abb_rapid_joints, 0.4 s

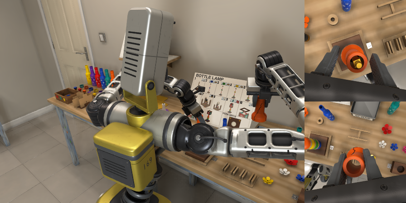R joints 143 82 -106 122 -75 94 -154, 366 -321 344, 40 12 -91, 28 -96 0, 30. L joints 103 14 -96 112 -101 70 -118, 390 -66 193, 32 -27 -91, -65 -76 0, 58. Torso joints 359. Base. Camera -498 -443 770, 73 53 -43, 55 -83 -10
T_ROB_R: MoveAbsJ [142.7,81.8,-105.8,122.0,-74.7,94.2,-154.2], vmax, fine, tool0;
T_ROB_R: g_MoveTo 29.8;
T_ROB_L: MoveAbsJ [102.7,14.5,-96.0,112.3,-101.4,69.7,-118.4], vmax, fine, tool0;
T_ROB_L: g_MoveTo 58.2;
Set_torso [358.6];
Set_base [0.0,0.0,0.0];

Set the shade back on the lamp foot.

T_ROB_R: MoveAbsJ [142.7,81.7,-105.8,121.9,-74.6,94.2,-154.1], vmax, fine, tool0;
T_ROB_R: g_MoveTo 23.9;
T_ROB_L: MoveAbsJ [108.9,20.0,-89.1,117.1,-91.8,75.3,-119.6], vmax, fine, tool0;
Set_base [-0.2,0.0,0.0];
